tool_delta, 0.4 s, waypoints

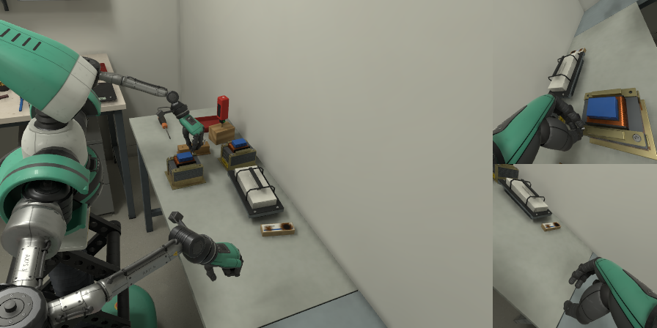R 2 814 617, 0 100 0, 84 0 54, 30, tips 15 25 124, 24 69 126, 6 70 125, -10 40 66, -22 39 59. L -152 889 1296, 1 100 0, -87 0 50, 0, tips 15 -40 124, 24 -53 125, 7 -54 125, -10 -40 64, -21 -39 58. Base. Camera 1005, 5 59 80, 100 -8 0

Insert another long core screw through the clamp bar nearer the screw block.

R500500500500500500501t500500500m500499500r500500500l500500500 L502497502500500500500t500499500i500500500m500501500r500500500l500500500 B500500500
